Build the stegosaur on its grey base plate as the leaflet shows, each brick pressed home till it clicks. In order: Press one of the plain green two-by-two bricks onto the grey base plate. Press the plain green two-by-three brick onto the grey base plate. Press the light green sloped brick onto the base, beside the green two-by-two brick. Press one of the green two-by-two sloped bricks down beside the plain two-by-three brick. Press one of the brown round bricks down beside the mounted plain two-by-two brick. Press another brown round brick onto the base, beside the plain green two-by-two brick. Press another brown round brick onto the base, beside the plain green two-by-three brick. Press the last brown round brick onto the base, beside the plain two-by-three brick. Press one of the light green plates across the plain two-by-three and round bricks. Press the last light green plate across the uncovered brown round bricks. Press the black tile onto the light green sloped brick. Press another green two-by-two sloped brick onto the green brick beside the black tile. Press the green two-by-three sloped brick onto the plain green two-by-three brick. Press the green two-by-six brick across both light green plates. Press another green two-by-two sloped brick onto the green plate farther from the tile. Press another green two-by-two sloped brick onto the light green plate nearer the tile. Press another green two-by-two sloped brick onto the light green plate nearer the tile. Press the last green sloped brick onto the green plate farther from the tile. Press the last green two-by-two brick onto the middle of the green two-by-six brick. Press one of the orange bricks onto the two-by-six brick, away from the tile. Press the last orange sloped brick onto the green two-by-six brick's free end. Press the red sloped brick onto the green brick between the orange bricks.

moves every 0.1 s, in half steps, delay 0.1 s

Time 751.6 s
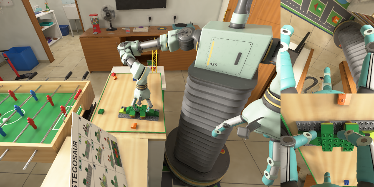C539 R493653409500600500424500565104t500466646i529517647m402557626e469592473 L564591305500600500416500555142t500582647i571459647m429459647e631542312

R462506503500526500500
R431508509500548500500
R410508514500564500500
R389510519500578500500
R377510519500586500500
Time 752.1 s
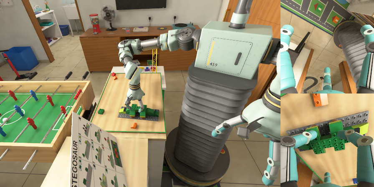C539 R479654412500600500450500587104t500466646i529517647m402557626e470590478 L564591305500600500416500555142t500582647i571459647m429459647e631542312

R370510521500590500500
R369510519500592500500
R368510521500592503500
R369510519500592503500
R372510519500590503500
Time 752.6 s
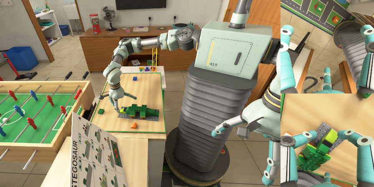C539 R454656416501600500509500600104t500466646i529517647m402557626e470589481 L564591305500600500416500555142t500582647i571459647m429459647e631542312

R379510518500586500500
R393514514500576500500
R411516512501564501500
R439520509500546503500
R463522504500532503500
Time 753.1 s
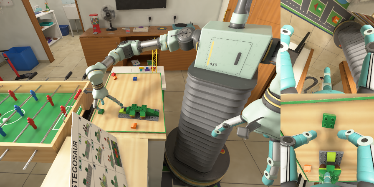C539 R431658421501600500563500578104t500466646i529517647m402557626e469592475 L564591305500600500416500555142t500582647i571459647m429459647e631542312

R483518500
R493512499501508501500
hold
hold
R498502496
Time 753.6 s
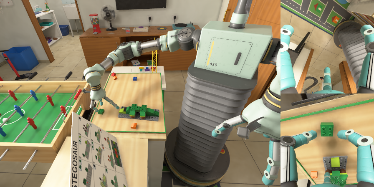C539 R428661421500600500571500571104t500466646i529517647m402557626e469593473 L564591305500600500416500555142t500582647i571459647m429459647e631542312

hold
R498508496
R498518496
R498528496
R498536496
R498536496
R498532496
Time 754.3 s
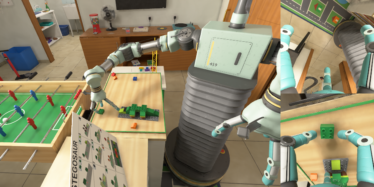C539 R428665421500600500570500571104t500466646i529517647m402557626e470596472 L564591305500600500416500555142t500582647i571459647m429459647e631542312

R497522497
hold
hold
hold
Rt500509500i492495500
hold
